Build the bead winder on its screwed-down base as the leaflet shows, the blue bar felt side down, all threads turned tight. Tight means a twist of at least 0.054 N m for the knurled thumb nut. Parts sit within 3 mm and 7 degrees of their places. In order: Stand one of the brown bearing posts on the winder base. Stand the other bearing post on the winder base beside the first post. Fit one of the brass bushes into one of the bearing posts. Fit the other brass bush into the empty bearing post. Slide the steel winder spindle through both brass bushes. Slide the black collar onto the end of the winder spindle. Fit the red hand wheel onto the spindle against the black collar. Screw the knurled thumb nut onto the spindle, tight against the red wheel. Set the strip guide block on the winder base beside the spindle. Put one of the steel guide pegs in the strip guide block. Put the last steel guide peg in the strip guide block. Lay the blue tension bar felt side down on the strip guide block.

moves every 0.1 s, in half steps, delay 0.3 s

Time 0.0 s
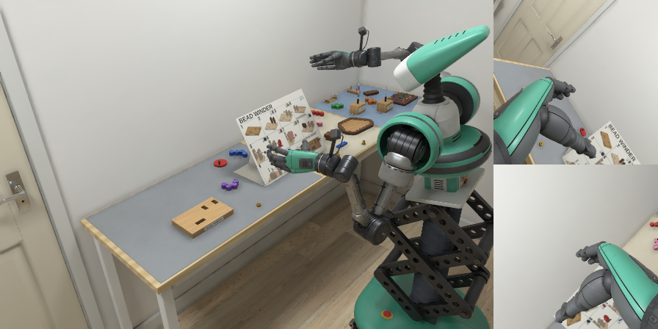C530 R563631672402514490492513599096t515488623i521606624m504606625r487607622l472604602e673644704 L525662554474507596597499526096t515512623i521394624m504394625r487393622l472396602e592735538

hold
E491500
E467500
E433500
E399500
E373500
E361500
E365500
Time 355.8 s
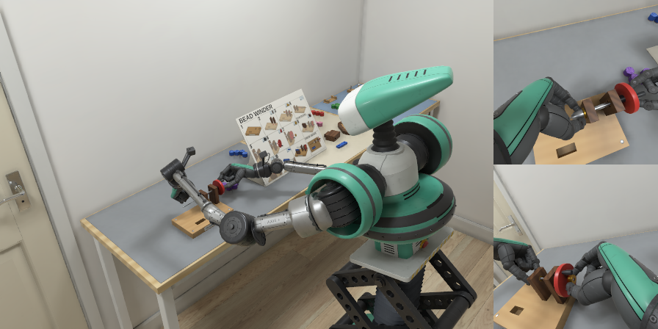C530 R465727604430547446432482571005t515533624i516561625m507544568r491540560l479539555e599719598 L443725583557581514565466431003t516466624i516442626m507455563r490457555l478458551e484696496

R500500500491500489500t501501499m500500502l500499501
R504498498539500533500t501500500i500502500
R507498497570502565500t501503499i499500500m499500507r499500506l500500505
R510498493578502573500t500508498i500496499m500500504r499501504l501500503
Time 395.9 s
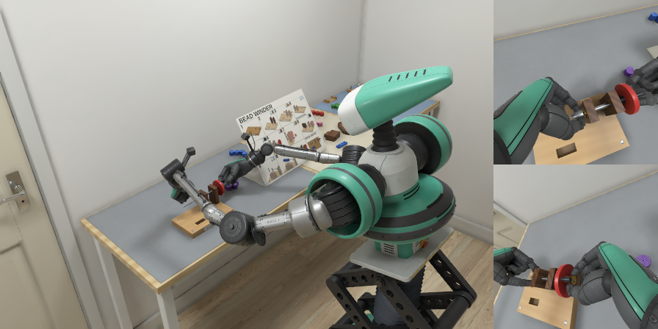C530 R465726604447544427436535568006t514531624i516560625m507544570r490540562l479540556e589706603 L443725583557581514565466432003t516466624i516442626m507455563r490457555l478458551e484696496

R507498495574502570500
R509498492584502581500t500499499
R509500492576500574500t500501500i499499501m500500503r500500502l500500503
R505500496547500547500t500504499i499500500l500500502
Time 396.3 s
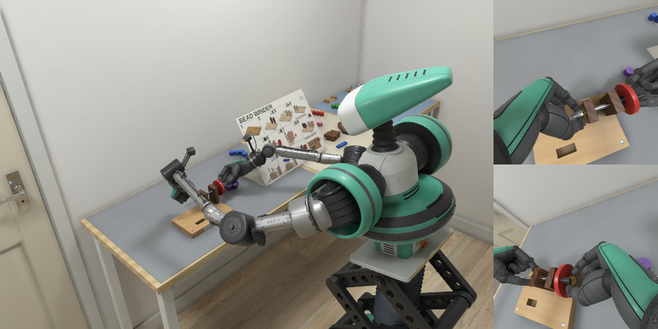C530 R465727604442547433432518571009t515529624i516563625m507544572r490540564l479539557e593709604 L443725583557581514565466431003t515466624i516442626m507455563r490457555l478458551e484696496

R502500499520500522500t501509499i501496499m499500500r499500500l500500501
R499498498502500505500t501513497i502491497m500500497r500500497l501500497
R500498500486500489500
R495496504458500459500i501491497m500500497r500500497e488502488
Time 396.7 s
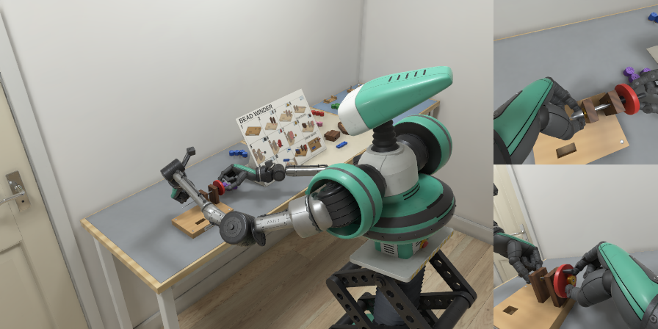C530 R465727604421542456439452563009t515529624i515563625m507544574r490540565l479539559e602716603 L443725583557581514565466432003t515466624i516442626m507455563r490457555l478458551e484697496

R494496507432500434500m500500497r500500497l501500498
R492500508417500421500m500500497l500500498e446452506
R493502505421498423500t501507498i500494498
R496502502449498448500t501502500i500499500m500500501r500500501l500500501
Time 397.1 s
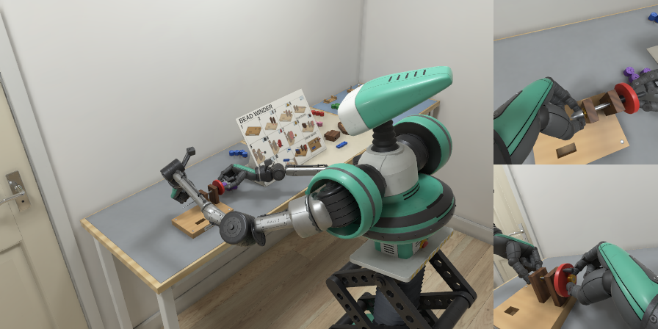C530 R465727604425545451435465568005t515533624i516561625m507544571r490540562l479539556e601717602 L443725583557581514565466432003t516466624i516442626m507455563r490457555l478458551e484696496

R499500498479498477500t501500500i500501500m500500502
R502500499498500496500t501499500i501502500
R502500499513500510500t500499499i500503500
R504500498543502538500
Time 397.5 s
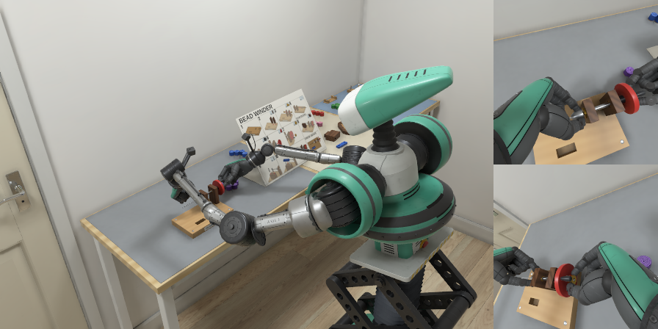C530 R465726604447544427435534568005t514532624i516561624m507544568r490540560l479539555e589707603 L443725583557581514565466432003t516466624i516442626m507455563r490457555l478458551e484696496

R505498498571502567500t500499500
R510498493581500580500
R509500492579500577500t501498501i499502501m500500504r500500504l500500504
R506502493554502553500i499499501
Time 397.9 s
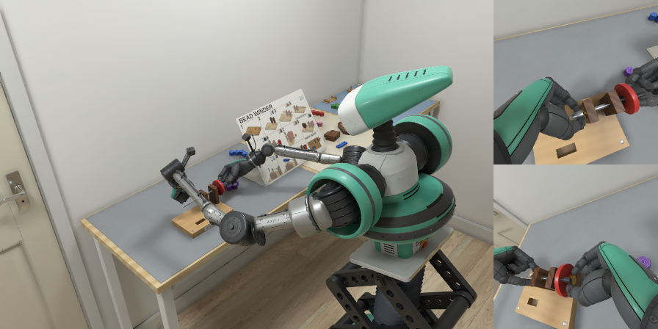C530 R465726604443547432433521571009t514530624i516564624m507544570r490540562l479539556e592709603 L443725583557581514565466431003t516466624i516442626m507455563r490457555l478458551e484696496

R503502497525502526500
R502498499505500507500i500496500
R500498500496500495500t500506499i500497499
R496498502469498470500t501510498i501494498m500500497r500500498l500500497e492498497
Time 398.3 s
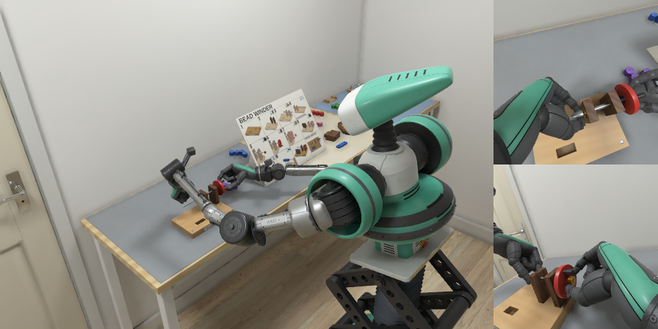C530 R465727604421543455439453564012t515528624i515566625m507544573r490540565l479539559e601717602 L443725583557581514565466432003t516466624i516442626m507455563r490457555l478458551e484696496

R493498503440498443500t501511498i501494498r500500497l501500497e476480506
R492496508421500425500t501509498i501494498m500500497e456454515
R492502508416500419500t501507498m500500498r500500498l501500498
R496502502438498438500t500503499i500498499m500500499r500500499l500500499
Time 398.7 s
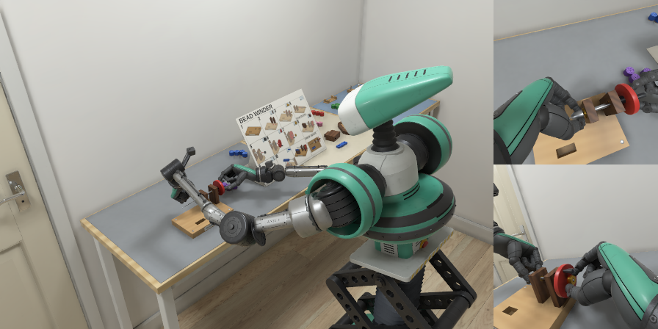C530 R465727604424544453436460566007t515531624i515561625m507544573r490540565l479539559e601717602 L443725583557581514565466432003t516466624i516442626m507455563r490457555l478458551e484696496

R499500498468498468500t500499500i500501500m500500501r500500501l499500501
Ri500501500r500500502 Lt501480493
R502500499504500500500t501498500i500502500
R502500499529500527500t501498500i500502500
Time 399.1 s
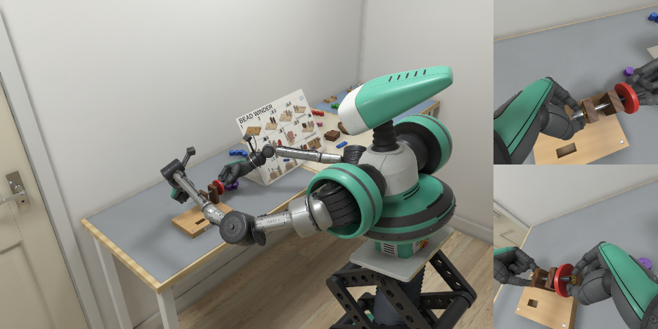C530 R465726604446544428435532569006t514532624i516561624m507544570r491540562l479539556e590706604 L443725583557581514565466432003t516466624i516442626m507455563r490457555l478458551e484696496

R505498498561502559500
R508498494583502579500
R509498492587502584500i499503501m499499503r499500502l501500502
R508500492565500563500i499499501
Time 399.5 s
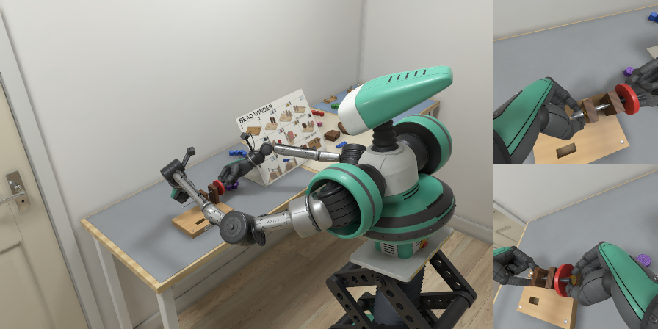C530 R465726604445546430434528570009t514530624i516563624m507544572r491540564l478539558e591707604 L443725583557581514565466432003t515467624i516442626m507455563r490457555l478458551e484696496

R505502496534500533500
Ri500496500
R501500497497500499500t500504499m500501500
R498498501471500473500t501510498i501493498m500500498r500501498l500500498
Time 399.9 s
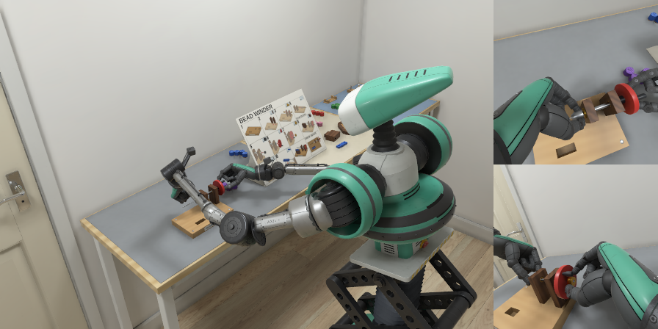C530 R465726604422543454438456565011t515529624i515565625m506543574r490540566l479539559e601716603 L443725583557581514565466432003t515467624i516442626m507455563r490457555l478458551e484696496

R493498505440500443500t501513497i502491497m500500497r500500497e478488499
R492498508421498423500m500500497l501500497
R492502508416500417500t501509498i501493498r500500498
R496502502435498437500t501504499i500497499r500501500l501500500
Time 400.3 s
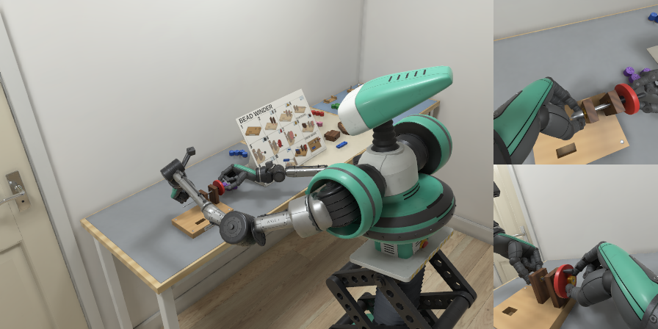C530 R465727604423543453437459566007t515531624i515561625m506543574r490540566l479539559e601717602 L443725583557581514565466432003t515467624i516442626m507455563r490457555l478458551e484696496

R499500498468498466500t501500500i499501500m500500502r500500501l500500501
Rt501499500i500502500
R502500499505500502500t500498500i499502500r500500501
R502500499529500527500t500498500i500502500
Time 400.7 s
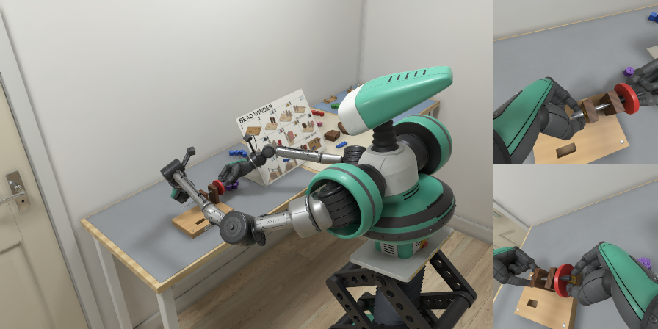C530 R465726604446545429435531569005t514532624i516560625m506544571r490540563l479539557e590707604 L443725583557581514565466432003t515467624i516442626m507455563r490457555l478458551e484696496

R505498498561502559500
R508498494580502578500i500502500
R509498492586502582500t500499499
R508500492564500561500
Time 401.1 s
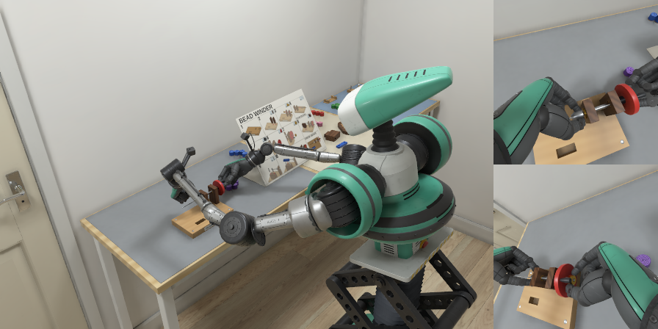C530 R465726604445546430434528570009t515530624i516562625m506544573r490540564l479539558e591707604 L443725583557581514565466432003t515467624i516442626m507455563r490457555l478458551e484696496

R505502496532500532500
Rt500501500
R501500497i500501500l500500501
Rt500501501
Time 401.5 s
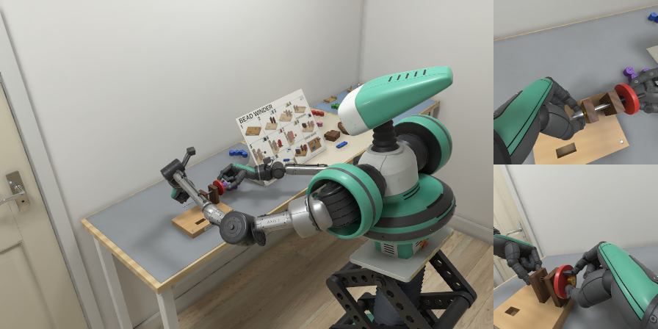C530 R465726604422544454437456565011t515528623i516564625m506544573r490540564l479539558e601717603 L443725583557581514565466432003t515467624i516442626m507455563r490457555l478458551e484697496

Rt500498501i499503501m500500501r500500502l500500502
R500500500501500502500t500503501i499498501
R500500500503500503500t500504500
Rt500502500i500497500
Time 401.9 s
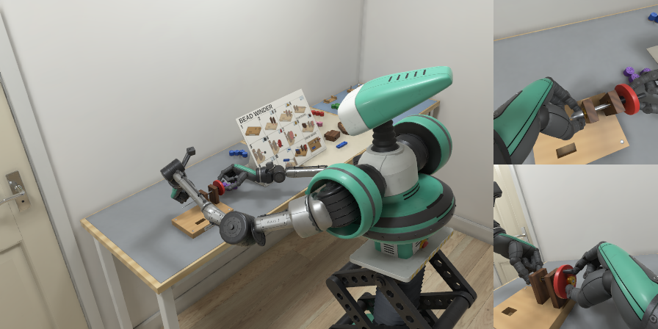C530 R465726604420542456440451563011t515529624i516564625m506544573r490540564l478539558e602716603 L443725583557581514565466432003t515467624i516442626m507455563r490457555l478458551e484697496

R500498500499500498500t501505499i501495499m500500499r500500499l501500499
R499498503477500477500t501505499m500500497r500500497l501500497
R495496504444500448500t501506499i501496499e482494493
R493498505422500427500i500496498m500500497r500500497
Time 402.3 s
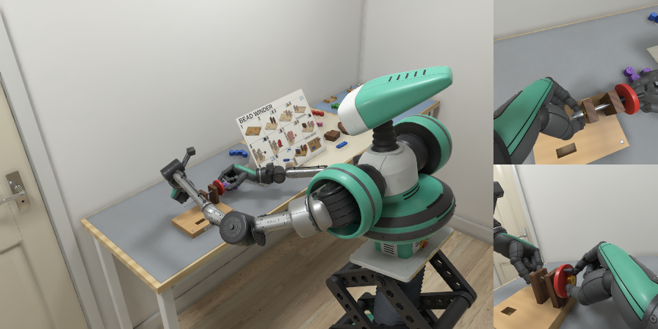C530 R465727604420541456440450562008t515530624i515563626m506544574r490540566l478539560e602716603 L443725583557581514565466432003t515467624i516442626m507455563r490457555l478458551e484697496

R492500506416500419500t500506498i500495498m500500497r500500497l500500497
R495502502431498432500t500503499i500498499m500500499r500500499l500500499
R498500501461498460500t501500500i500501501m500500501r500500501l500500501
Rt501499500i500502501m500500502
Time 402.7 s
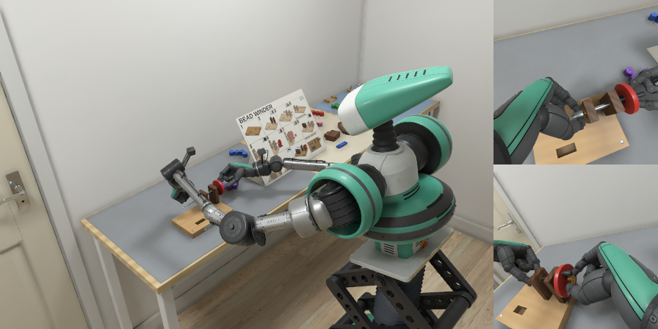C530 R465726604433547442432492573006t515532624i516561625m506544571r490540563l479539557e598714602 L443725583557581514565466432003t515467624i516442626m507455563r490457555l478458551e484696496

R502500499502500499500t501498500i500502500
R502500499524500520500t501497500i500503500
R504498498556500552500t500497500i500503500e554546503
R508498494579500575500t500497500i500503500
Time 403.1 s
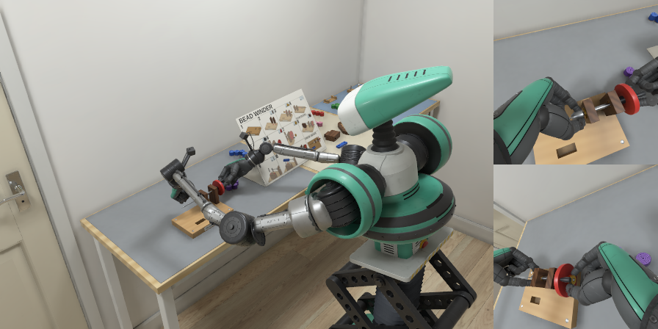C530 R465726604448544427436537567007t514531624i516562625m506544571r490540563l479539557e589706603 L443725583557581514565466432003t515467624i516442626m507455563r490457555l478458551e484696496

R509498492584502583500i500502500
R508500492570502570500t500505500i499497500m500500503r500500503l500500502
R505500496542502541500t501506499i500497499m500500502r500500502
R503498497515500515500t501509498i501493498m500500499r500501499l501500500
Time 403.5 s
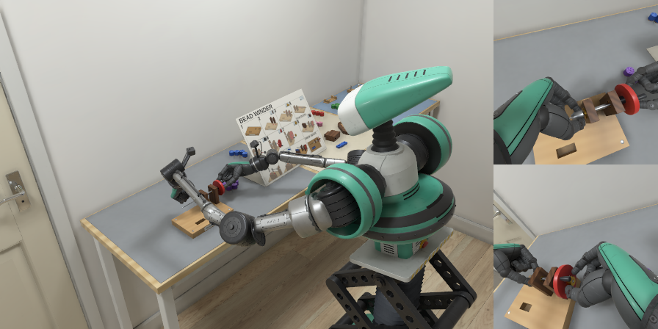C530 R465726604435548441431494572012t515527624i516565625m506544572r490540563l479539557e597714603 L443725583557581514565466431003t515467624i516442626m507455563r490457555l478458551e484696496

R501500497501500502500t501511497i501491497m500500497r500500497l501500497
R499498503482500484500m500500497r500500497
R496498506451500454500m500500497r500500497e483498490
R494498507426498430500m500500497r500500497l501501498
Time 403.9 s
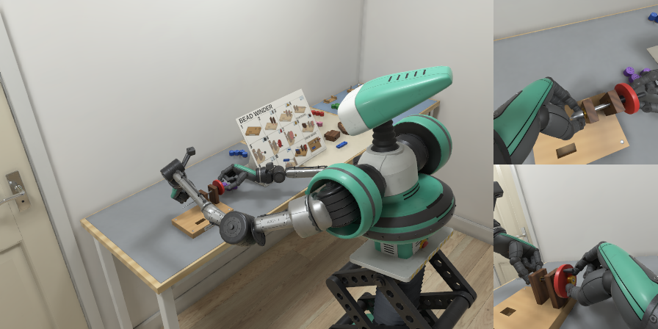C530 R465726604420542457440450562007t515531624i516562624m506544573r490540565l479539559e602717603 L443725583557581514565466432003t515467624i516442626m507455563r490457555l478458551e484696496

R492500508416500419500m500500497l501501498
R493502505427498427500t501505499i501496499m500500499r500500499l500500499
R498500501457498456500t500501500i500499500m500500501r500500501l500499501
R501500497483498481500t500499500i500501500m500500502
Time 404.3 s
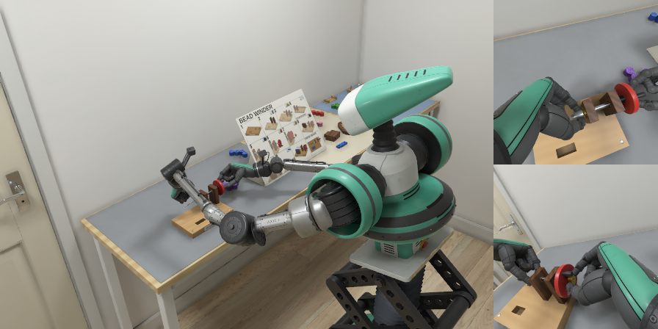C530 R465726604432547443432488572005t515532624i516561624m507544569r490540561l479539556e598715602 L443725583557581514565466432003t515467624i516442626m507455563r490457555l478458551e484696496

R502500499499500498500t500499500i500502500
R502500499517500514500
R504500498549502546500
R507498497574502570500e566560495
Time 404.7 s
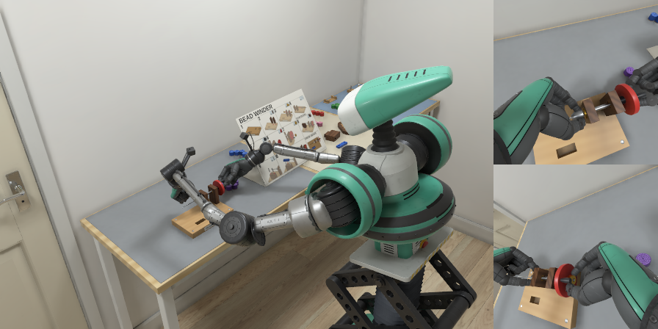C530 R465726604448544427436537567007t515531624i516561624m507544569r490540561l479539555e589707602 L443725583557581514565466432003t515467624i516442626m507455563r490457555l478458551e484696496

R509498492580502578500i499499500
R507498490573500573500t500499500i499502501m500500505r500500505l500500504
R504502494550500548500i499500501
R502502499523502523500i500499501
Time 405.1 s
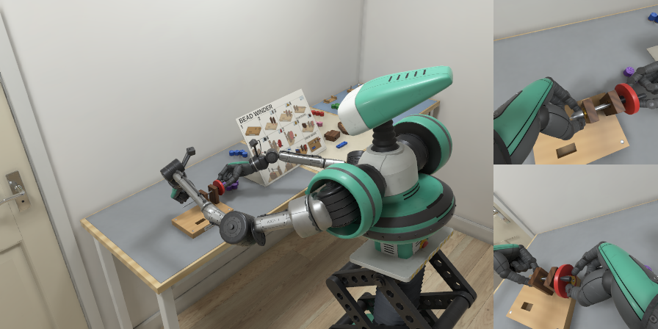C530 R465727604436548440431498573009t515530624i516563624m507544570r490540561l479539556e596714602 L443725583557581514565466431003t515467624i516442626m507455563r490457555l478458551e484696496

R502500499504500505500t500502500i500499500
R502500499492500492500t501507499i501496499m500500498r500501498l500500499
R497496503463500466500t501510498i501494498m500500497r500500497l501500497e491500495
R493498505434500439500t501510498i501493498
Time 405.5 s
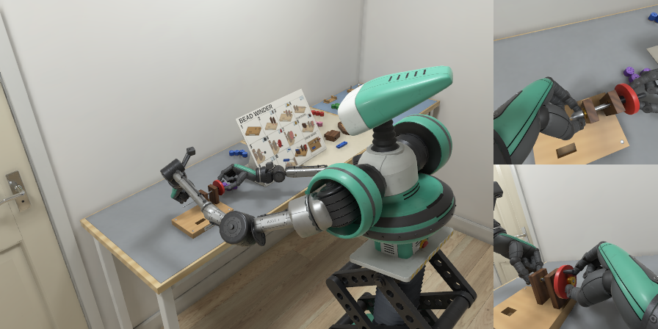C530 R465726604420541457440450562010t515529624i515563625m507544574r491540566l479539559e601716603 L443725583557581514565466432003t515467624i516442626m507455563r490457555l478458551e484696496

R491498508418500422500t501507498i501495498m500500497r500500497l501501497
R492502506417498421500t500504499i500497499l500500498
R496502502444498442500t500501500i500499500m500500499r500501500l500500501
R499500498475498472500t501500500i500501500m500500502r500500502
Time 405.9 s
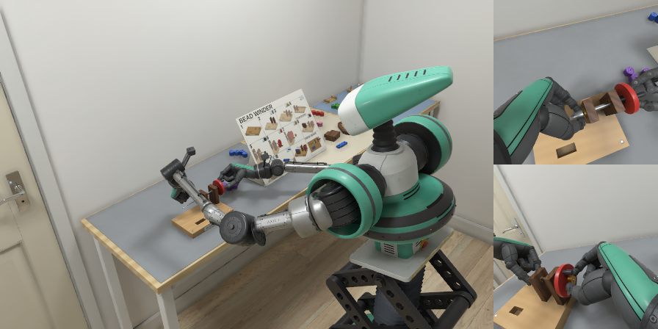C530 R465726604429546446433480571005t515533624i516561625m507544572r491540564l479539557e599716602 L443725583557581514565466432003t515467624i516442626m507455563r490457555l478458551e484696496

Rt501499500i500502500
R501500497507500506500t501498500i500502500
R502498499536500532500i500502500e537530505
R505498498567502562500
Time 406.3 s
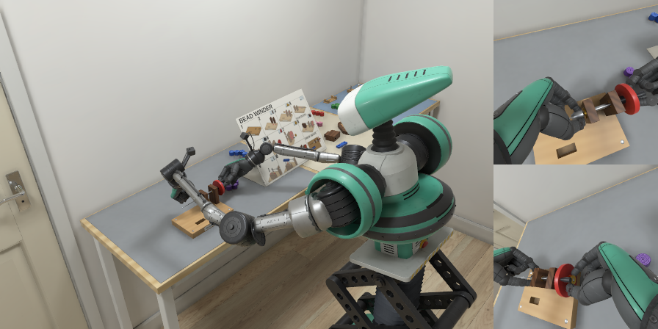C530 R465726604448544427436536568007t514531624i516561625m507544571r491541563l479539557e589706603 L443725583557581514565466432003t515467624i516442626m507455563r490457555l478458551e484696496

R508498494583500579500
R509500492584500581500i499502501m499499502r499500502l500500502
R508502492559502559500i499499501
R505502496528502529500
